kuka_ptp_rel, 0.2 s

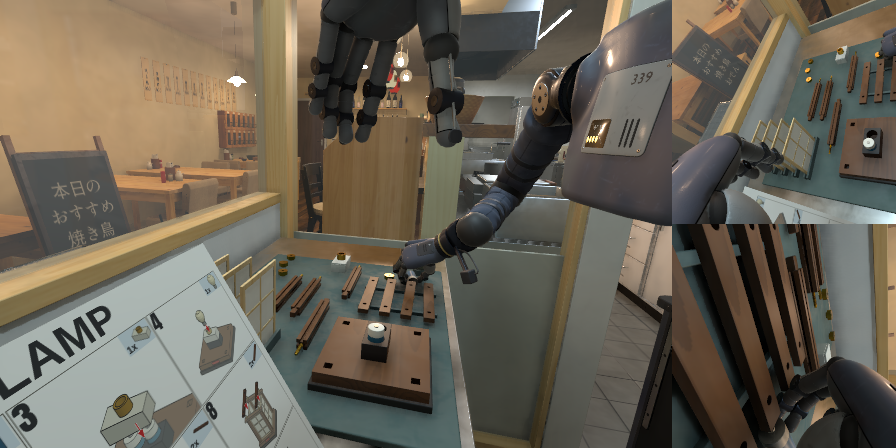R joints -8 50 -47 129 -25 -94 48, 322 -322 32, -3 -61 -79, 100 -4 0, 19, tips 16 29 124, 24 64 126, 6 63 125, -10 40 63, -21 39 57. L joints 62 59 -31 116 98 -90 -9, 451 230 387, 0 0 -100, -50 87 0, 96, tips 15 12 123, 21 -106 124, 4 -106 125, -13 -107 122, -28 -104 102. Torso joints 765. Base. Camera 482 520 380, 4 -97 -24, -100 -5 2

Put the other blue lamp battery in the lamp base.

R: PTP_REL {A1 0.20, A2 0.15, A3 0.29, A4 1.00, A5 0.38, A6 -0.81, A7 -0.62}
R: GRIP(3.9)
R: SET_index({index_x 0.1, index_y -0.9, index_z -1.0})
R: SET_middle({middle_x -0.1, middle_y -1.5, middle_z -0.7})
R: SET_ring({ring_x 0.1, ring_y 0.5, ring_z -1.7})
R: SET_little({little_x 0.8, little_y 1.1, little_z -0.8})
